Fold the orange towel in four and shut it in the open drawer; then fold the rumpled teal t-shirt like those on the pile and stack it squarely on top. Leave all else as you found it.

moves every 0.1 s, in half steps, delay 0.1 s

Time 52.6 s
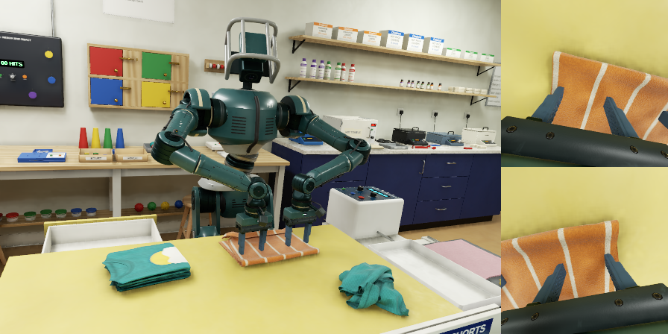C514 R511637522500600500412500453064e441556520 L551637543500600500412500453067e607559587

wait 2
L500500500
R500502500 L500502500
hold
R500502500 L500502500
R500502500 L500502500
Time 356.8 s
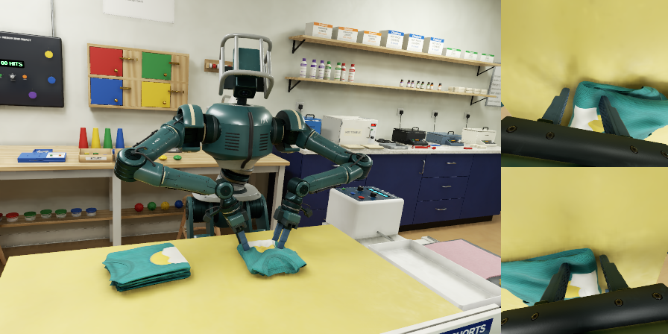C514 R506640535540592501475510596050e412571520 L533641544473595482525489404050e612574591

R501504499500500500493 L499504499501500499493
R501502496 L501504496
R501502493500500500487 L503504494501500501489
R503502494 L501504496
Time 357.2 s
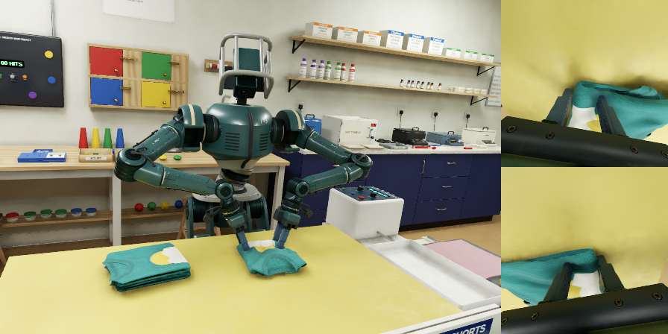C514 R506640534540592500475511596039e412572520 L533641543473595482525489404039e611574591

R503502494500500500490 L501504496503500500490
R501502493500500500490 L503504494501500499490
R501504493501500501491 L501506496500500500490
R503504494 L501506496
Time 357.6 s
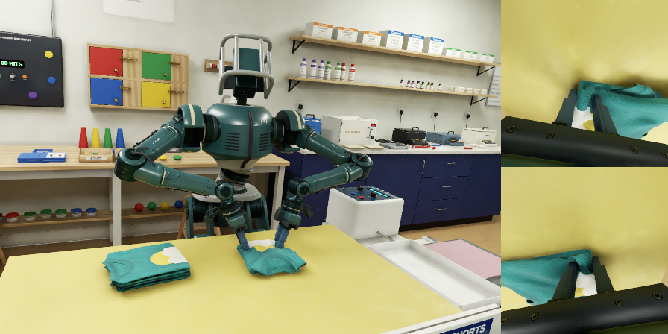C514 R507640533540592500475511596019e413571520 L534641542473595482525489404019e611574590

R503504494501500501493 L504506496503500500493
R501504493 L503506494
R501504493500500500494 L503506494501500499493
R501504493 L504506493500500500493
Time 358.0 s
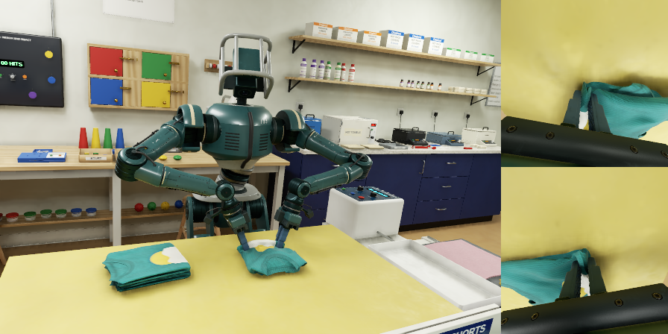C514 R507640532540592500475511596009e413571520 L534641541473595482525489404008e611573590

R503504491 L504508493
R503504491 L504506493
L504506493
hold
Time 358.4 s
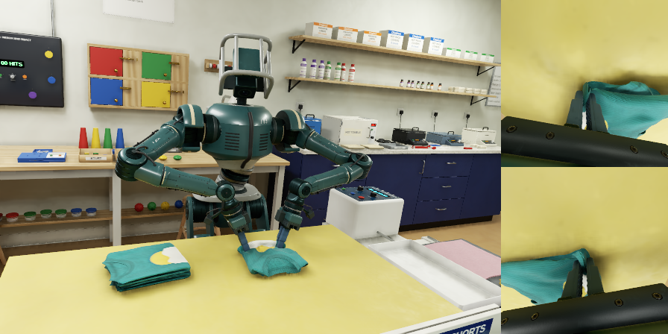C514 R507640530540592500475511596009e413571520 L534641539472594482525489404008e611573590

R500504497
hold
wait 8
R500496500500498500500 L504498498501498499500
R499484499500496500500 L506486497501496499500
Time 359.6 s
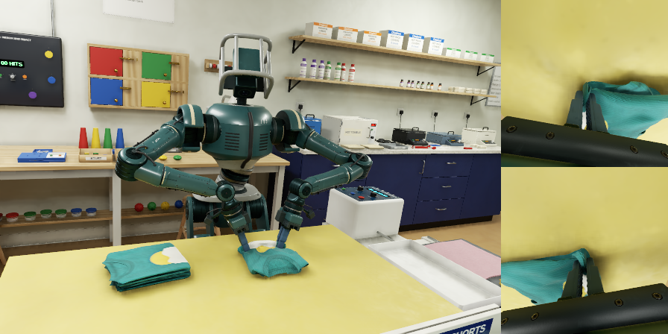C514 R508640530540592500474511596008e413571520 L535640539473595482525489404007e611573590

R500464494500496500500 L507466490501494499500
R503448489500496500500 L508448483
R502442480 L508442477
R504442473 L509440473
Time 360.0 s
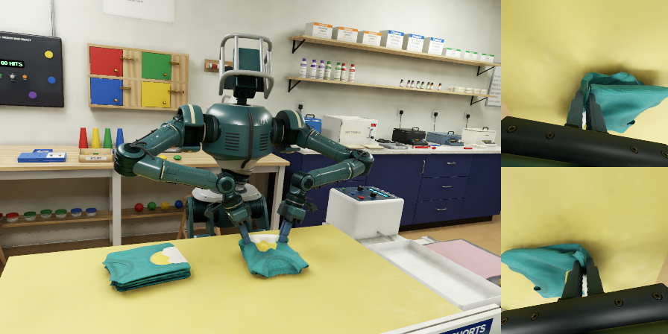C514 R508630528540592501472511595008e412565519 L536631536474595482528490405007e612568588

R508440469497502500500 L509440470499502499500
R508442469 L511442469
R508442469499502499500e503464494 L509442467497502500500
R506442467499504499500 L509442467497504500500
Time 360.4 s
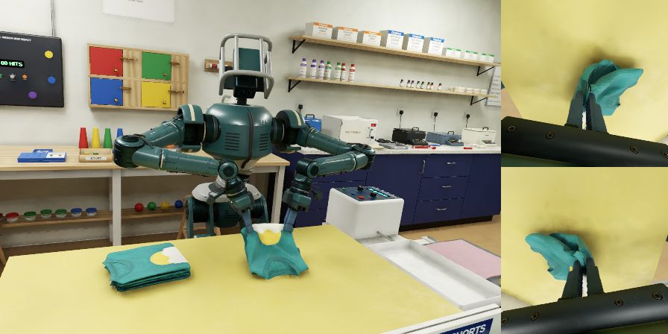C514 R509617521541591500473512596008e412558518 L538618529474595481527488404007e612562586

R506444467497506500500 L508442466497506500500
R506444470497506500500 L508442466499506499500e493468485
R502442477500506500500 L505442472500506500500e493464485
R497442486500508500500 L502442474500508500500
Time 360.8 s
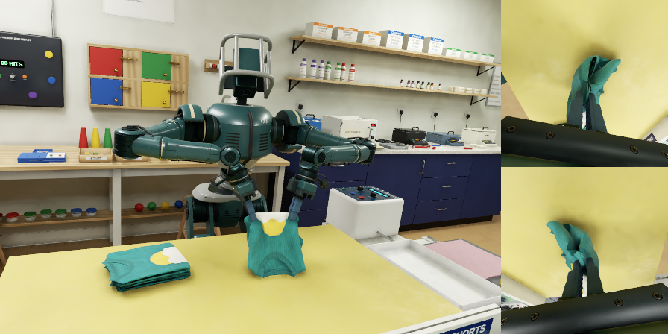C514 R511604515541591497478513597008e413552517 L540605522473594481522487403007e610555583

R493440490499512499500 L497440477499512499500
R489438495499516501500 L492438479499516499500
R487442499499518501500 L490440482500518500500
R487444502500516500500 L488446483500516500500
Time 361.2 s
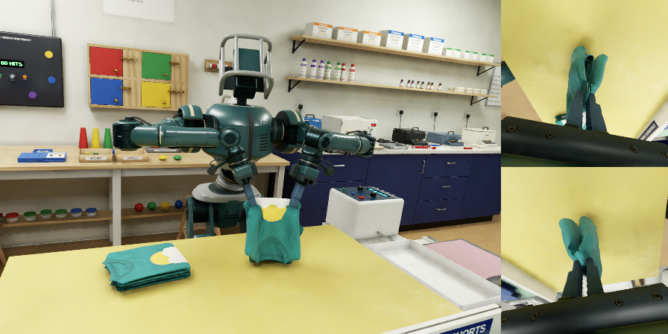C514 R508590514540591492488514598008e411546518 L539591517471594484511487402007e607550579

R487458502500512500500 L490458487500512500500
R490472502500508500500 L491474492500508500500
L497488497
R500496500500502500500
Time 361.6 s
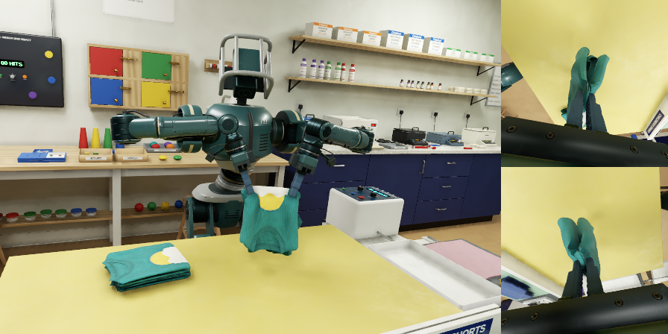C514 R506584514539591489495514599008e410544519 L537585515470594486505487401007e605547576

L500500500
hold
hold
hold
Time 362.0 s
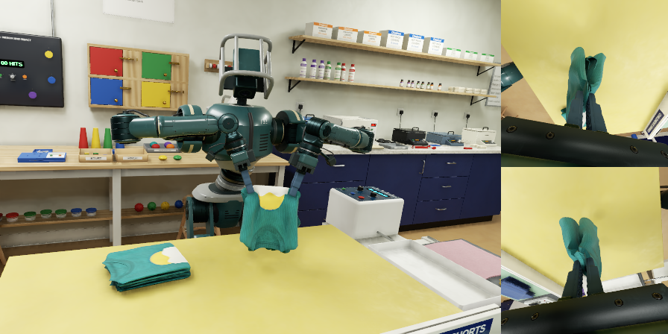C514 R507584514539591489495514599008e410544519 L537585515470594486505487401007e605547576

hold
hold
hold
hold
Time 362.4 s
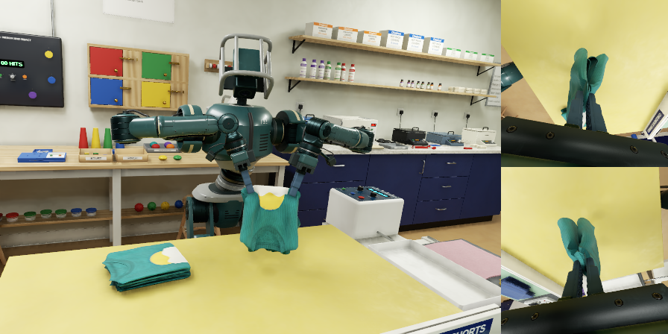C514 R507584514539591489495514599008e410544518 L537585515470594486505487401007e605547576

hold
hold
hold
hold
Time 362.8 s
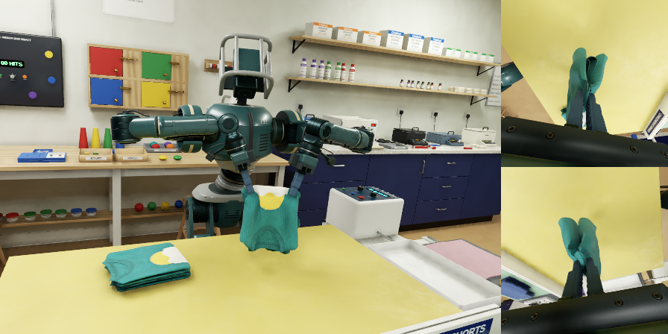C514 R507584514539591489495514599008e410544518 L537585515470594486505487401007e605547576

hold
hold
hold
hold
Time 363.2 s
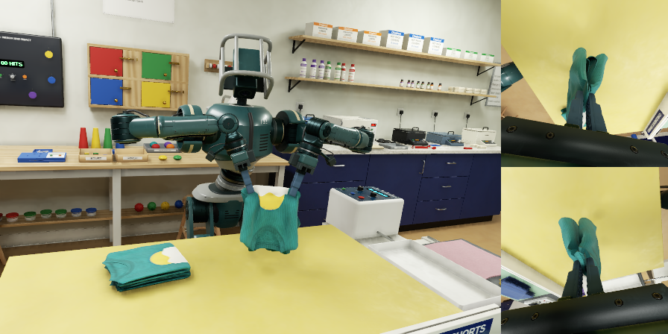C514 R507584514539591489495514599008e410544518 L537585515470594486505487401007e605547576

hold
hold
hold
hold
R499498501500504500500 L498498496500504500500
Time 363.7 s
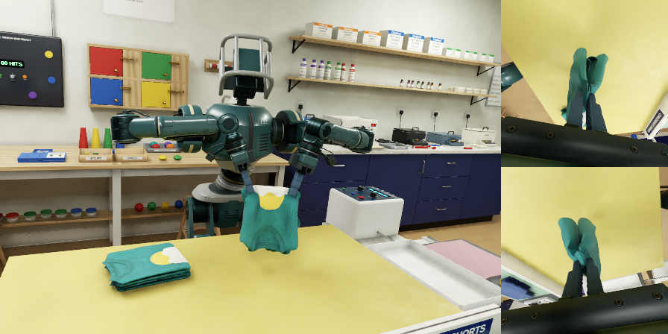C514 R507584514539591489495514599008e410544518 L537585515470594486505487401007e605547576

R494498503500508500500 L496496493500510500500
R489494506500516500500 L491494489500516500500
R486492509499522499500 L486492486500522500500
R485490510497526500500 L481490482497526500500
